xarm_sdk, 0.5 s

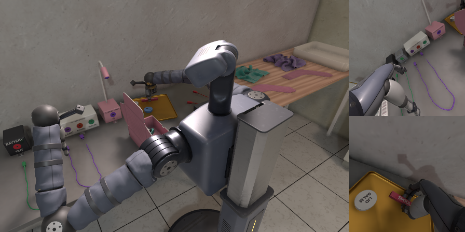R 765 -130 819, 0 0 -100, 90 -44 0, 12, tips 15 35 123, 24 61 124, 7 62 124, -10 42 60, -21 41 54. L 414 448 1004, 0 0 -100, -100 0 0, 96, tips 15 12 123, 23 -106 124, 6 -106 125, -10 -40 66, -21 -39 60. Base. Camera -367 470 1588, 66 -47 -58, -59 -81 -2
right.set_servo_cartesian([765.1, -130.3, 819.1, 179.7, -0.1, 63.6])
right.set_gripper_position(110)
right.move_thumb(15.3, 34.6, 123.4)
right.move_index(23.8, 61.5, 124.4)
right.move_middle(6.6, 62.5, 124.3)
right.move_ring(-9.9, 41.5, 59.6)
right.move_little(-21.2, 40.5, 54.0)
left.set_servo_cartesian([414.0, 448.4, 1004.4, 180.0, 0.0, -90.0])
left.set_gripper_position(850)
left.move_thumb(15.1, 12.3, 123.0)
left.move_index(23.3, -105.5, 124.3)
left.move_middle(5.9, -106.2, 125.3)
left.move_ring(-10.0, -40.2, 66.5)
left.move_little(-21.0, -39.3, 59.8)
base.move(0.0, 0.0, 0.0)

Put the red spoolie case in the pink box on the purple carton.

right.set_servo_cartesian([761.6, -129.1, 833.2, 179.7, -0.1, 64.1])
right.set_gripper_position(0)
right.move_thumb(16.2, 42.6, 121.4)
right.move_index(22.6, 56.9, 123.7)
right.move_middle(5.7, 57.5, 123.3)
right.move_ring(-9.9, 42.5, 56.6)
right.move_little(-21.3, 41.9, 50.9)
left.set_servo_cartesian([414.1, 448.4, 1004.4, 180.0, 0.0, -90.0])
left.move_thumb(15.0, 12.0, 123.1)
left.move_index(23.1, -105.7, 124.2)
left.move_middle(6.0, -106.2, 125.3)
left.move_ring(-10.1, -40.4, 66.3)
left.move_little(-21.6, -39.3, 59.5)
base.move(-0.1, 0.0, 0.0)
